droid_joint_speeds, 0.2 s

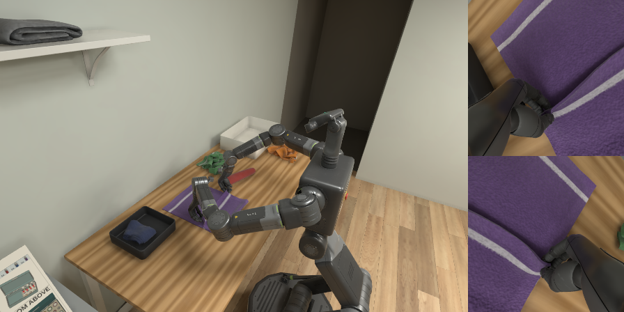R joints 94 19 -119 70 99 -61 49, 524 -112 42, -53 1 -85, 85 0 -53, 0, tips 16 50 121, 22 60 127, 5 48 122, -13 49 122, -28 51 109. L joints 67 26 -70 72 63 -87 41, 523 150 42, -53 0 -85, -85 0 53, 0, tips 17 -45 122, 21 -61 126, 3 -58 125, -13 -53 121, -28 -55 109. Torso joints 308. Base. Camera -97 1042 1052, 40 -77 -50, -87 -49 5

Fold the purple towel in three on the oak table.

[-0.10, -0.10, 0.06, -0.30, 0.05, -0.03, -0.19, 1.00, 0.000, 0.000, 0.000, 0.000, 0.000, 0.000, 0.000, 0.000, 0.000, 0.000, 0.000, 0.000, 0.000, 0.000, 0.000, 0.02, -0.13, 0.00, -0.27, -0.02, 0.07, -0.13, 1.00, 0.000, 0.000, 0.000, 0.000, 0.000, 0.000, 0.000, 0.000, 0.000, 0.000, 0.000, 0.000, 0.000, 0.000, 0.000, 0.000, 0.000, 0.000, 0.00]
